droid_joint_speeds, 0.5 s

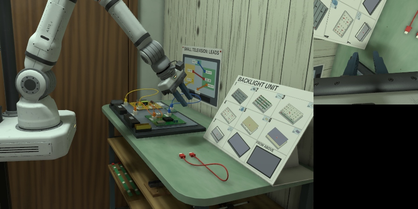R joints 8 16 124 -109 -8 -24, 608 -44 183, 61 5 -79, -61 -60 -51, 31. Torso joints 524. Base. Camera 330 -1092 426, 15 96 -24, 99 -15 2

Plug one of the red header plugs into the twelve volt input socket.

[0.49, 0.37, -0.53, -0.21, -0.41, 0.57, 0.72, 0.000, 0.000, 0.000, 0.000]
